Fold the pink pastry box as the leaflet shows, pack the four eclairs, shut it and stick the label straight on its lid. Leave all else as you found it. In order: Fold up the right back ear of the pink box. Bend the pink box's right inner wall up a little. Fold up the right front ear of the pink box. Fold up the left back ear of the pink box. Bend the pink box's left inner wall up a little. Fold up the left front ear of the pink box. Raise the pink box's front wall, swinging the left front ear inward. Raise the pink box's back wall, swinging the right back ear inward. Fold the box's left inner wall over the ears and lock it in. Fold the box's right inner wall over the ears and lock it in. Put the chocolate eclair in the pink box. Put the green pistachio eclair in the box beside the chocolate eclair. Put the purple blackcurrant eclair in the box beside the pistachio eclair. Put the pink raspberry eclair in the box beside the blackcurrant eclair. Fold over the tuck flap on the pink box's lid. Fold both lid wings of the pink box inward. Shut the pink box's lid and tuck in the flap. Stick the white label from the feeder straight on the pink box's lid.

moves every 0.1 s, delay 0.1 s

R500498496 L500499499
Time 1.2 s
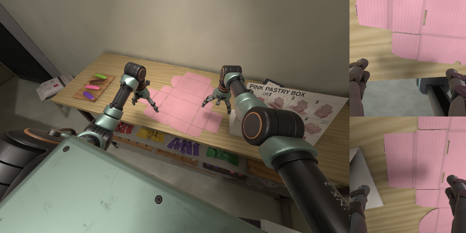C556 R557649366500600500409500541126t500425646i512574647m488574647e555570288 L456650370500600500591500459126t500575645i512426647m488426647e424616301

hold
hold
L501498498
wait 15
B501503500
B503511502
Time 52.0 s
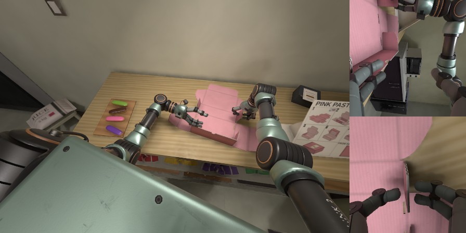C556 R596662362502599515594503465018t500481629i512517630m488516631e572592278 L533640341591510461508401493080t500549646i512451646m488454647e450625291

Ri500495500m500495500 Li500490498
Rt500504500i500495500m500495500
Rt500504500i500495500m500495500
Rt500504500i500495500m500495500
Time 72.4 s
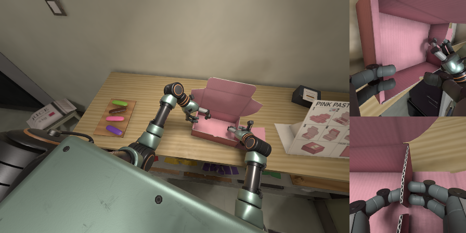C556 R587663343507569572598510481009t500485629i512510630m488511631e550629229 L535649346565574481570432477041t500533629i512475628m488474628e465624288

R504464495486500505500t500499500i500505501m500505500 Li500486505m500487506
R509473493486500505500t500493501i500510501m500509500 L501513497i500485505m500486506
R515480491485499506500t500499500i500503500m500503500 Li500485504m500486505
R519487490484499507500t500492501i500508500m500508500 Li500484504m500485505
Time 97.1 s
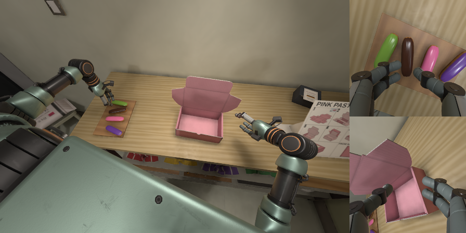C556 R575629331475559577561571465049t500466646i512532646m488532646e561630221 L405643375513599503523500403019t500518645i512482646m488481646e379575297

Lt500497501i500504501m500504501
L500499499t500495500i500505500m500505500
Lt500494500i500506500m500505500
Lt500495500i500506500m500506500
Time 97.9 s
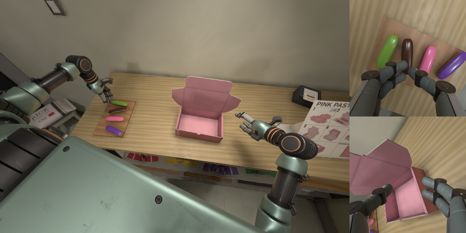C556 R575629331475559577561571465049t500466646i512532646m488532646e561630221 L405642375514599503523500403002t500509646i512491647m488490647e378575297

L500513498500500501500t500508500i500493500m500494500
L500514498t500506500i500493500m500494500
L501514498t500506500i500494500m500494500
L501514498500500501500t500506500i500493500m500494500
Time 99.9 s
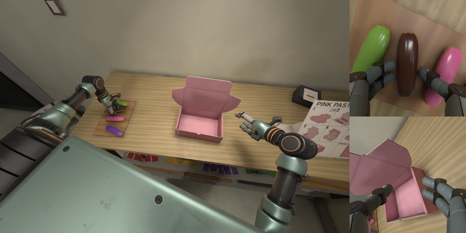C556 R575629332475559577561571465049t500466646i512532646m488532646e561630221 L406667375510599503523501403037t500526645i512474646m488471646e390596295

Lt500496500
Lt500495500i500504500m500505500
Lt500501500i500499500
Lm500504500
Lm500505500
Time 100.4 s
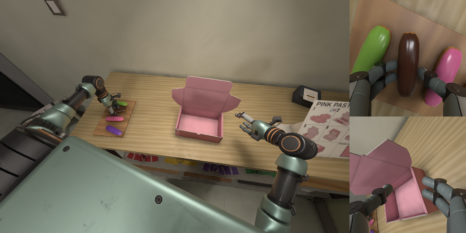C556 R575629332475559577561571465049t500466646i512532646m488532646e561630221 L406667375510599503523501403034t500525646i512475647m488474646e389596295

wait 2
Lm500505500
Lt500497499i500502499m500502499
Lt500494498i500505499m500504499
Li500504499
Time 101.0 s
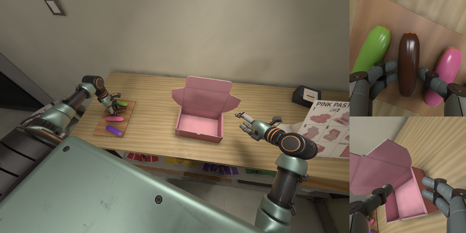C556 R575629332475559577561571465049t500466646i512532646m488532646e561630221 L406667375510599503523501403033t500526645i512475646m488475646e389596295

Lt500495499
hold
hold
L500493497i500503499
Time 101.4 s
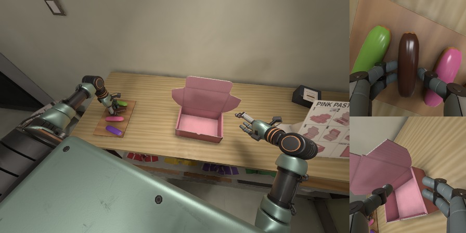C556 R575629332475559577561571465049t500466646i512532646m488532646e561630221 L406667375510599503523501403031t500523645i512476646m488475646e390596295

L500483498i500504499
L500469499
L500459499
L500449499
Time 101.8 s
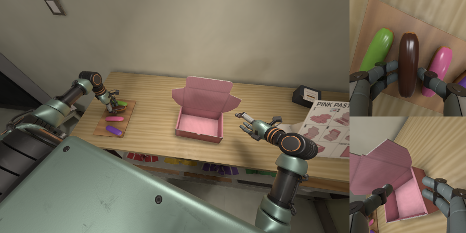C556 R575629331475559577561571465049t500466646i512532646m488532646e562630221 L406657375510599503523500403030t500524645i512477646m488476646e384588295

L500448500
L500464500
L500485499
L501498498
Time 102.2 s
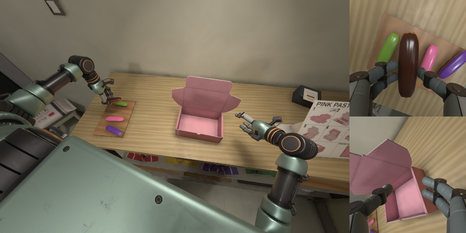C556 R575629331475559577561571465049t500466646i512532646m488532646e561630221 L405643375510599502523500403030t500523645i512477646m488477646e379577297

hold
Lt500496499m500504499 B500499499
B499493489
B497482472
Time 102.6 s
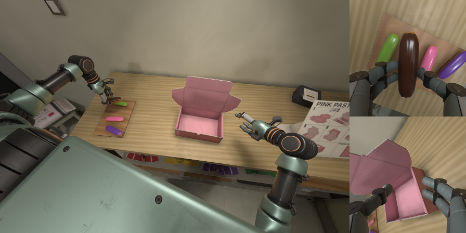C556 R575629331475559577561571465049t500466646i512532646m488532646e562630221 L406643375511599502523500403029t500523645i512477646m488477646e381577296

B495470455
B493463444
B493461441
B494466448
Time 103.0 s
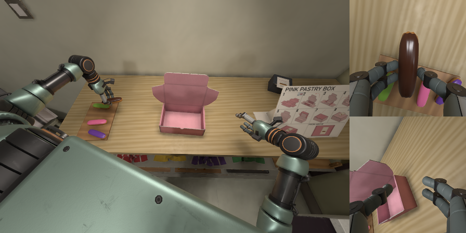C556 R575630331475559577560571465049t500466646i512532646m488532646e561630220 L406642375510599502523500403028t500522645i512478646m488478646e379577297

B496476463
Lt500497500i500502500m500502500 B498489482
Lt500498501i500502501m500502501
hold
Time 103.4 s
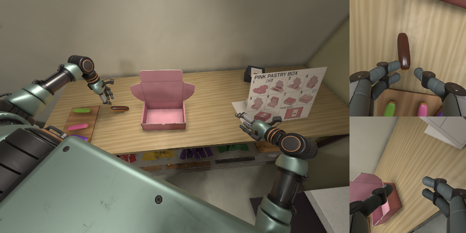C556 R574629332475559577560572465049t500466646i512532646m488532646e560630222 L405642376510599503523500403021t500518644i512481645m488481645e378577298

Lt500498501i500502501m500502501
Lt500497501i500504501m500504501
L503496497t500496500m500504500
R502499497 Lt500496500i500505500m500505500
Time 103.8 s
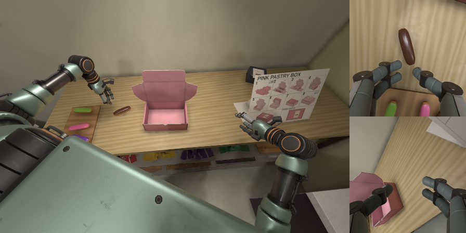C556 R575629331475559577561571465049t500466646i512532646m488532646e562630221 L406643375510599502523500403015t500516645i512484647m488484647e379577297

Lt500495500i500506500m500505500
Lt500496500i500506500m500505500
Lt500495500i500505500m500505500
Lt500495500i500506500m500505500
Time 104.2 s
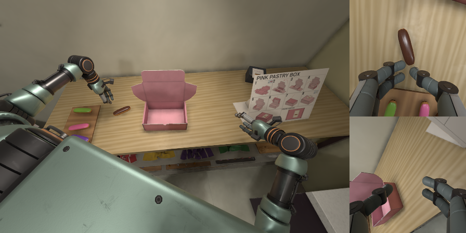C556 R575629331475559577561571465049t500466646i512532646m488532646e561630221 L405643375510599502523500403004t500510645i512490647m488490647e380577297

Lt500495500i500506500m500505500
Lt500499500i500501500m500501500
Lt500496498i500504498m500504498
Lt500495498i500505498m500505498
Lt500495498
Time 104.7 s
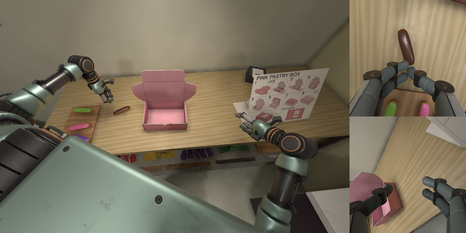C556 R575629331475559577561571465049t500466646i512532646m488532646e561630221 L405643375510599502523500403000t500506645i512495646m488494646e379577297

hold
Li500503499
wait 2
L502503499500498500500t500499499i500501499m500501499
L503507499500496501500t500502500i500498500m500498500
L505509500500496501500t500509501i500491500m500492501
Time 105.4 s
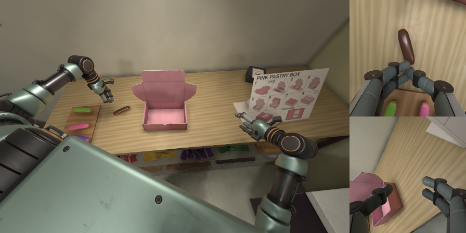C556 R575629331475559577561571465049t500466646i512532646m488532646e561630221 L406644376510599502525500403000t500505644i512496646m488495646e381579297

L505509500500496501500t500505501i500495501m500495501
L505510500501495501500t500510501i500490501m500491501
L504510499501495502500t500504500i500496500m500496500
L504509500500495501500t500508500i500492500m500492500
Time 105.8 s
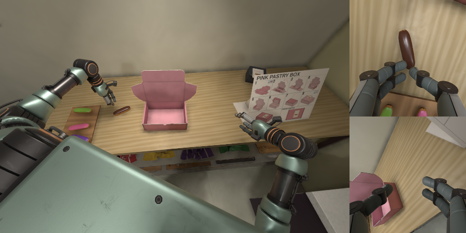C556 R575629331475559577561571465049t500466646i512532646m488532646e561630221 L407648376508600503531501405009t500514646i512488647m488488647e383585297

L504509500500495501500t500502500i500497500m500497500
L504510500500495501500t500507500i500493500m500493500
L504510500501496501500t500503500i500497500m500497500
L505509500501496501500t500507500i500493500m500493500
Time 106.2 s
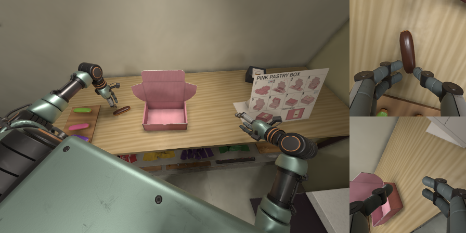C556 R575629331475559577561571465049t500466646i512532646m488532646e561630221 L409653377507600504538501407021t500520645i512482647m488482647e387590297

L505509500501495501500t500503500i500497500m500497500
L505509500500495501500t500507500i500493500m500493500
L504509500500496501500t500503500i500497500m500497500
L504509500500496501500t500506500i500493500m500493500
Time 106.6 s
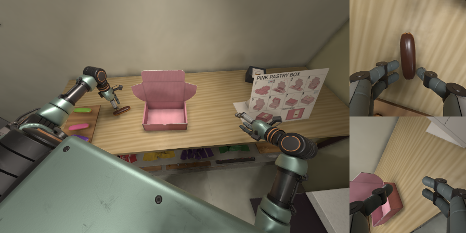C556 R575629331475559577561571465049t500466646i512532646m488532646e561630221 L411657377505600505544502410033t500526646i512476647m488476647e390595297

L504510500501495501500t500503500i500497500m500497500
L504512500501495501500t500506500i500494500m500494500
L504516500501496501500
L503519499
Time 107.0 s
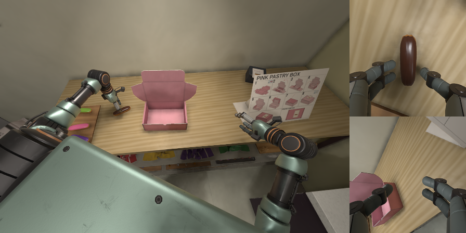C556 R575629331475559577561571465049t500466646i512532646m488532646e561630221 L412663378504600505549503413043t500531646i512470647m488471647e394599297

L501521499500499501500
L500515498
hold
Lt500497500i500504500m500504500
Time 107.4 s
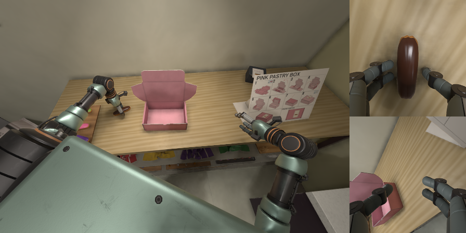C556 R575629331475559577561571465049t500466646i512532646m488532646e561630221 L412670378503600505551503414047t500533645i512468647m488469647e397603297

Lt500495500i500505500m500505500
L500500499i500505500m500505500
Lt500495500i500505500m500505500
Lt500495500i500505500m500505500
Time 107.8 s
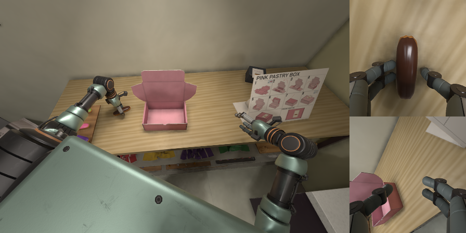C556 R575629332475559577561571465049t500466646i512532646m488532646e561630221 L412670378503600505551503414040t500530645i512473647m488473647e397603297

Lt500495500i500505500m500505500
Lt500495500i500505500m500505500
Lt500499500i500506500m500505500
Lt500497499i500502499m500502499
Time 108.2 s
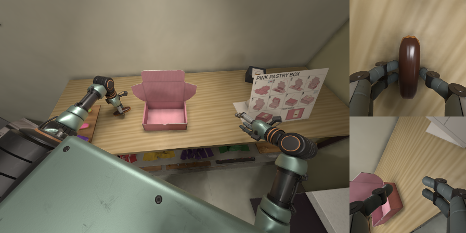C556 R575629332475559577561571465049t500466646i512532646m488532646e561630222 L412670378503600505551503414033t500528646i512478647m488478647e397603297

Lt500494498i500503498m500503498
Lt500492498i500503498m500503498
hold
L500499499
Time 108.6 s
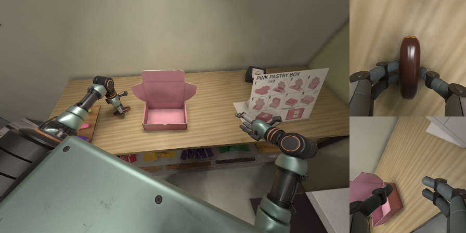C556 R575629332475559577561571465049t500466646i512532646m488532646e561630221 L413670378503600505551503414031t500526645i512479646m488479646e397603297

L500493499
L500487500m500504500
L500479500i500504499
L501474498
L500465498
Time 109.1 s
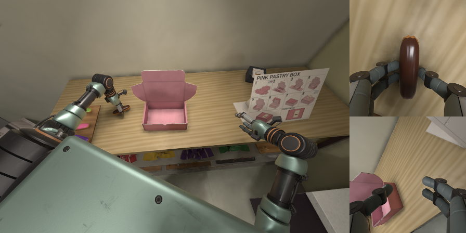C556 R575629331475559577561571465049t500466646i512532646m488532646e561630221 L413664378502600506551504414029t500525645i512479646m488479647e394599297

L500461498
L500471499
L500487499t500494499i500505499m500505498
hold
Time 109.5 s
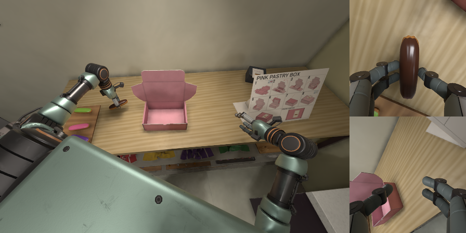C556 R575629331475559577561571465049t500466646i512532646m488532646e561630221 L413652378502600506551504414029t500525645i512479646m488479647e389593298

hold
L505488495501492499500
L510476492501484499500
L512471490501480499500
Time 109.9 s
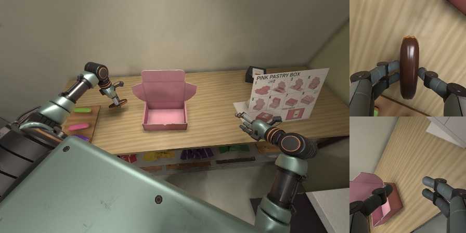C556 R575629331475559577561571465049t500466646i512532646m488532646e561630221 L414649377503600506557504418028t500525645i512480646m488480646e386590297

L512472490501480499500
L512474490502481499500
L514475489502480499500
L517478487501480499500
